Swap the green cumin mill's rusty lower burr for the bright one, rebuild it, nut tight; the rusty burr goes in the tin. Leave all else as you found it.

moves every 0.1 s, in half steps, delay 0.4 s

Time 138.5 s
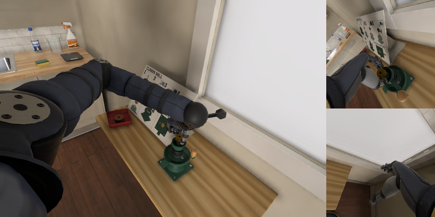C535 R584527280500600500594500535096t515488623i521606624m504606625r487607622l472604602e567510197 L523619369500600500526500403036t515479624i523428626m507427626r490460566l478461560e455556369

hold
L500502498
hold
hold
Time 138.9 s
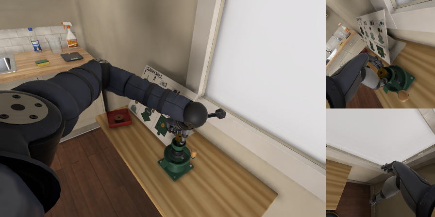C535 R583527280500600500594500535096t515488623i521606624m504606625r487607622l472604602e567510197 L523619368500600500526500403036t515479624i523428626m507427626r490460566l478461560e455556369

hold
Lt500496500i500506500m500505500
Lt500495500i500507500m500506500
Lt500495500i500507500m500506500
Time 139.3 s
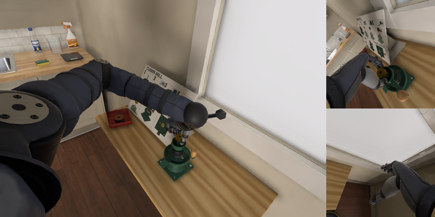C535 R583527280500600500594500535096t515488623i521606624m504606625r487607622l472604602e567510197 L523619368500600500526500403036t515479624i523428626m507427626r490460566l478461560e455556369

Lt500496500i500507499m500506499
Lt500499500i500503499m500502499
Lt500493498i499505498m499503498r500500499l501500499
Lt501486497i499507498m499505498r500500497l501500497
Lt501483496i499509498m500507498
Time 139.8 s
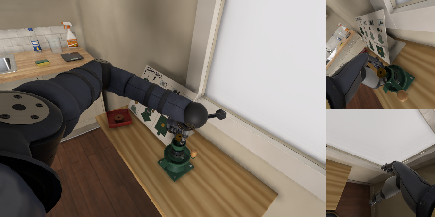C535 R583527281500600500594500535096t515488623i521606624m504606625r487607622l472604602e567510197 L523619368500600500526500403026t515475625i524435626m507434626r490460566l478461560e455556369

L500498500500506500500t502484496r500500497l501500497
L500498500500538498500t502486496r500500497
L500500500500574498500t501489497i499508498m500505498l500500498
L500500500500596500500r500500497l500500498
L500500500500606500500l500500498
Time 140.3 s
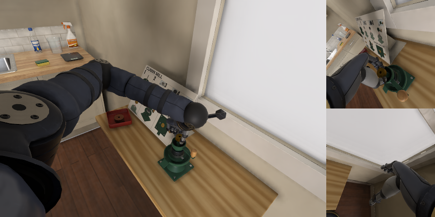C535 R583527280500600500594500535096t515488623i521606624m504606625r487607622l472604602e567510197 L523619368499600500524500403024t515474624i524435626m506434625r490460563l479461557e455556369

L500500500500610500500t502486497r500499497l500499498
L500500498500608498500t502484496i498509497m499505498l500499498
L500500498500592498500t501483495m499506498l500499498
L500500500498576498500r499499499
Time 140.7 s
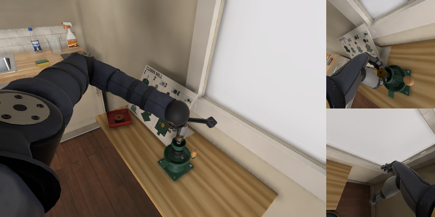C535 R583527281500600500594500535096t515488623i521606624m504606625r487607622l472604602e567510197 L523619368499600500459500409024t515475624i524436626m507435625r490460559l479460554e438549369

L500500500498568500500i499510497l500499499
L500500500500562500500t501484496r500499499
L500498500500558500500
L500498500500558500500t501487497i499509498m501504499r500499499
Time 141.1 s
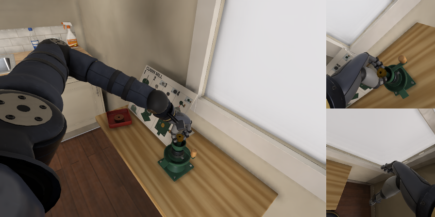C535 R583527281500600500594500535096t515488623i521606624m504606625r487607622l472604602e567510197 L523620368500600500410500457023t515474624i524435626m506435625r490459557l478459552e426542366

L500500500500558498500
L500500500500562500500t500485496
L500500500500566500500t500483495i498510497m500506498
L500500500500570500500
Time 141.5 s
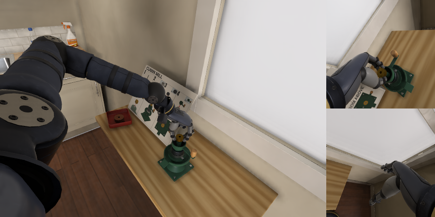C535 R583527280500600500594500535096t515488623i521606624m504606625r487607622l472604602e567510197 L523619368499600500400499500024t516474624i524435626m506435625r490458556l478458551e426541366

L500500500500580500500
L500500500500598500500t500484496e569532515
L500500500500608500500
L502500500500612502500
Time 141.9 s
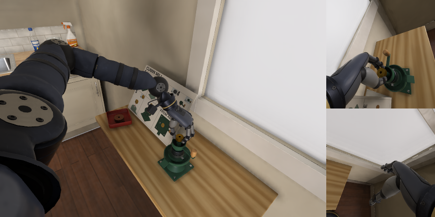C535 R583527280500600500594500535096t515488623i521606624m504606625r487607622l472604602e567510197 L523619368500600500412500547023t516474624i524435626m507435625r490458556l478458551e431544367

L502500500500612502500
L500500500502612502500e595522498
L500500500502612502500
L500498500502612502500
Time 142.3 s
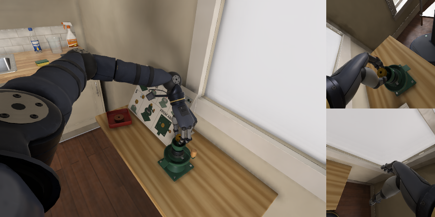C535 R583527281500600500594500535096t515488623i521606624m504606625r487607622l472604602e567509197 L523620368501600500469501595023t516474624i524435626m507435625r490458556l478458551e447552370

L502500500502610502500e565502489
L502500500504610501500
L502498500504584503500
L502498500503538504500
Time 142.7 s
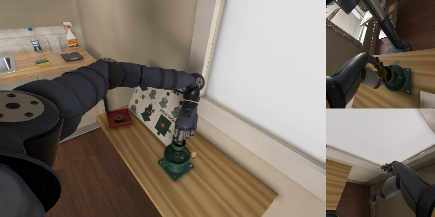C535 R583527280500600500594500535096t515488623i521606624m504606625r487607622l472604602e567510197 L523620368501600499540500592023t516474624i524435626m507435625r490458556l478458551e461555369

L502498502502510502500
hold
L500498500t500485496
L500498500502494500500t500493498i499505498m500503499
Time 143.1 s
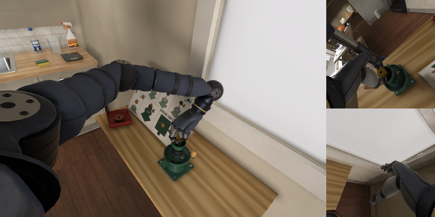C535 R583527280500600500594500535096t515488623i521606624m504606625r487607622l472604602e567509197 L523620368500600499589500546023t516473624i524435626m507435625r490458556l478458551e472556367

L502498500502488500500t501500500i500499500m500499500
L502498500500468500500t500502500i500498500m500498500
L500500500500444500500t500503500i500498500m500498500
L498500500500422500500t500504500i500497500m500497500
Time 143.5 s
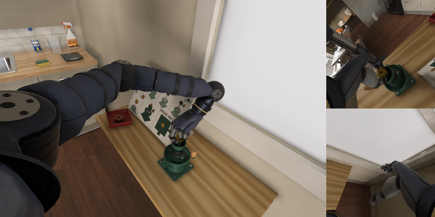C535 R583527281500600500594500535096t515488623i521606624m504606625r487607622l472604602e567509197 L523620368500600500588500547024t515473624i524435626m507435625r490458556l478458551e472556367

L498500500500404500500t500504500i499494500m500495500r500501502l500501502e453492510
L498500502500392500500t500502500r500501504l501503503
L498500500500390500500i500498499r500503505l501502505
L498500498500390498500r500501506
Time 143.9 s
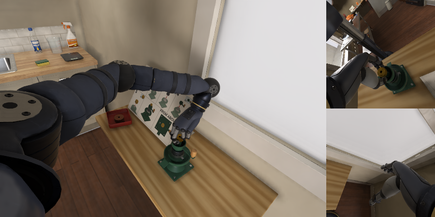C535 R584527280500600500594500535096t515488623i521606624m504606625r487607622l472604602e567509197 L523619368500600500564500577030t515477624i525431626m507431626r490458556l478458551e469556368

L498498498500390498500i500501500l500500502
L498498500500390498500r500499503l500500502
L498500500500390498500r500500502
L500498498500400498500r500500502l500500502
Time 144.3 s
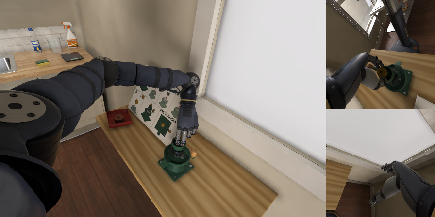C535 R583527281500600500594500535096t515488623i521606624m504606625r487607622l472604602e567510197 L523620368500600500487499599036t515479624i524427625m507427626r490460562l479461556e452553370

L500498498500414498500l500500502
L500500498500424500500
L498502498500432500500
L500500498500438498500
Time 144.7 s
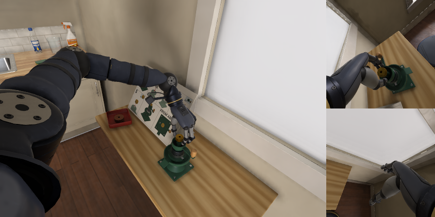C535 R583527281500600500594500535096t515488623i521606624m504606625r487607622l472604602e567510197 L523619369499600500420499560036t515479624i524428626m507427626r490460565l479461558e434546368

L500500498500442498500
L500500498500444500500
L500500498500442500500
L502498498500440500500
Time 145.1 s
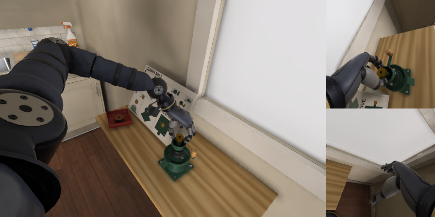C535 R583527280500600500594500535096t515488623i521606624m504606625r487607622l472604602e567510197 L523620369499600500401500511036t515479624i524428626m507427626r490460566l478461559e427541366

L502498500500438500500
L502500500502434500500
L502500502502418500500
L502498502500402500500
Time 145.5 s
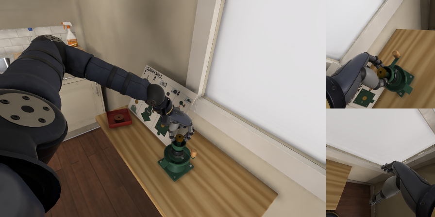C535 R583527280500600500594500535096t515488623i521606624m504606625r487607622l472604602e567510197 L523620368500600499405499468036t515479624i524428626m507427626r490460566l478461559e426540366

L502500500500394500500e577546516
L502500500500390500500
L502500500500388502500e602546507
L500502498501396504500
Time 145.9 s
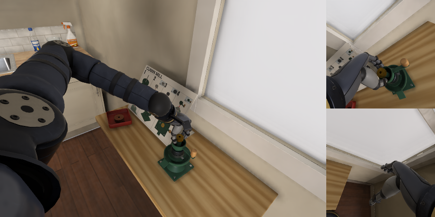C535 R583527280500600500594500535096t515488623i521606624m504606625r487607622l472604602e567510197 L523619368500600499440500420036t515479624i524428626m507427626r490460566l478461559e433546368

L500500498501436504500
L498500498
hold
L498500498500500500500
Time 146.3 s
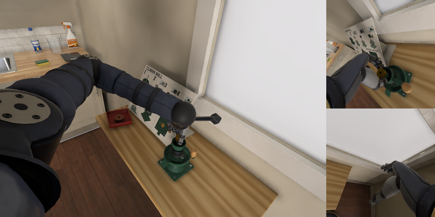C535 R583527280500600500594500535096t515488623i521606624m504606625r487607622l472604602e567509197 L524619369501600500516500401036t515479624i524428626m507427626r490460566l478461559e452556369

hold
hold
Lt500496500i500506500m499505500
Lt500495500m499506500
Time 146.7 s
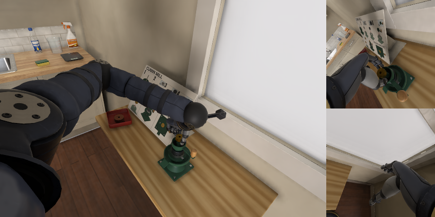C535 R583527280500600500594500535096t515488623i521606624m504606625r487607622l472604602e567509197 L523619368500600500526500403036t515479624i524428626m507427626r490460566l478461559e455557369

Li500507500m500506500
Lt500496500i500507499m500501499
Lt500499500i500502499m500500499
Lt500495499i499503499m500504499
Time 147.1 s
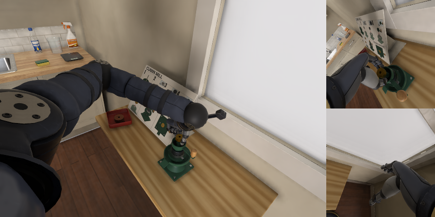C535 R584527280500600500594500535096t515488623i521606624m504606625r487607622l472604602e567509197 L524619368500600500526500403029t515476624i524432626m506431626r490460566l478461559e455557369

Lt501490497i499505498m500507498r500500497l501500497
Lt501491498m500506499
L498498500500506500500t501491498i499506499m500506498r500500497
L498498500500538500500i499506499r500500497l501499498
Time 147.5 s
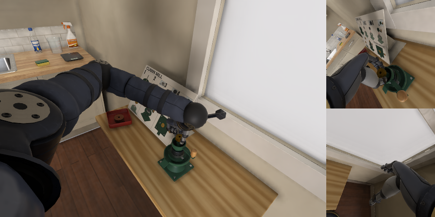C535 R583527281500600500594500535096t515488623i521606624m504606625r487607622l472604602e567509197 L523619368500600500526500403026t515474624i524434626m506432625r490460566l478461559e455557369

L498500500500574500500t501490498l501499498
L498500498500596500500t500488497i499506498m500506498r500500497l500500498
L496500501500606500500t499486496m499507498r500500497l500500498
L496500501500610500500t499485496i499506498l500500498
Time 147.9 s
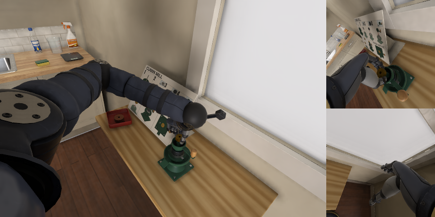C535 R584527281500600500594500535096t515488623i521606624m504606625r487607622l472604602e567509197 L524620368500600500514500401024t516473624i524436625m507433625r490460562l479461556e452556369

L498500500500608500500t498485496r500499497l500499498
L498500502500594498500i499507498m500507498
L496500503500578498500t497486496l500499499
L496500503500568498500r499499499l500499499
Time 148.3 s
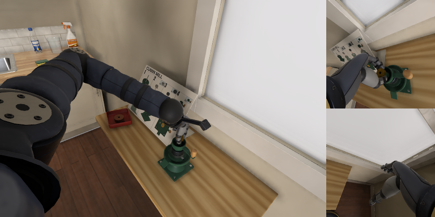C535 R583527280500600500594500535096t515488623i521606624m504606625r487607622l472604602e567509197 L523620368499600500442499419022t518473624i524437625m506434625r490460559l479460553e434546368

L499500504500564500500
L499500504500560500500
L499500506500556498500t497486496r500498499
L501500506500556498500
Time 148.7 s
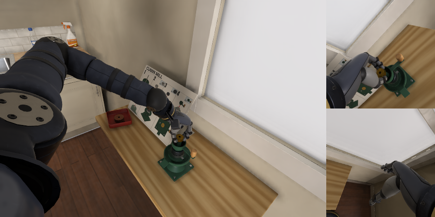C535 R583527280500600500594500535096t515488623i521606624m504606625r487607622l472604602e567509197 L523620368499600500405499468022t517472624i524437625m506434625r490459557l478459552e426541366

L501500506500560500500
L501500506500566500500
L503500506498570500500
L503500506498580500500
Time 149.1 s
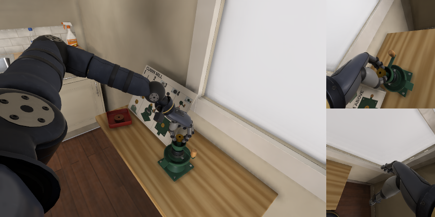C535 R583527280500600500594500535096t515488623i521606624m504606625r487607622l472604602e567509197 L523620368500600500401500511022t517472624i524437625m506434625r490457556l478458551e427541366

L503500506500596498500t496486496e567534516
L504500503500608498500
L504500503500612500500
L504500503500612502500
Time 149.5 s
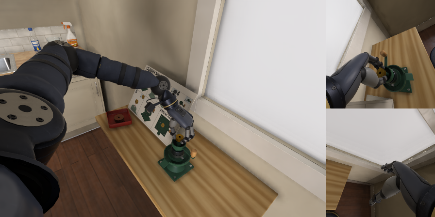C535 R583527280500600500594500535096t515488623i521606624m504606625r487607622l472604602e567509197 L523620368499600500420499560022t517472624i524437625m506434625r490457556l478458551e434546368

L506500501500612502500
L506500501500612500500e594516494
L506500499500612500500
L506498499500610502500t495486496i499506499
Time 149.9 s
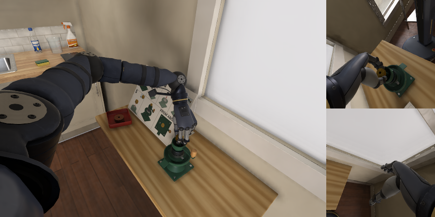C535 R583527281500600500594500535096t515488623i521606624m504606625r487607622l472604602e567510197 L522620368500600500489500599022t516472624i524437625m506434625r490457556l478458551e452553370

L506500497500610502500
L505498495500584502500
L505498495500540502500
hold
